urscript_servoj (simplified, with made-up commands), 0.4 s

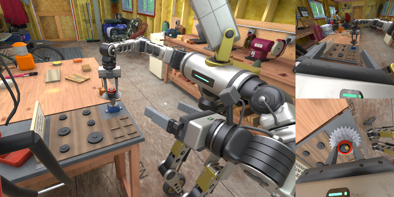R joints 105 79 -98 112 -85 95 141, 375 -371 134, 0 0 -100, -95 31 0, 44. L joints 24 55 4 124 -54 60 -51, 374 155 324, 23 -97 -7, -94 -20 -27, 110. Torso joints 412. Base. Camera 573 421 549, -41 -76 -51, -89 46 2
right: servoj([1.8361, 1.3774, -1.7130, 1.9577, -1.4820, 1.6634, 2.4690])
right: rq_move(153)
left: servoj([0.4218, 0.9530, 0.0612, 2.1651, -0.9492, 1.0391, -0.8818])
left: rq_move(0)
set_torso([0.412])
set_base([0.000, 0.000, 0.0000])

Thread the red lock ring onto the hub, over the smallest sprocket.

right: servoj([1.8662, 1.3846, -1.7495, 1.9633, -1.4795, 1.6471, 2.9206])
right: rq_move(179)
set_base([0.000, 0.000, 0.0001])
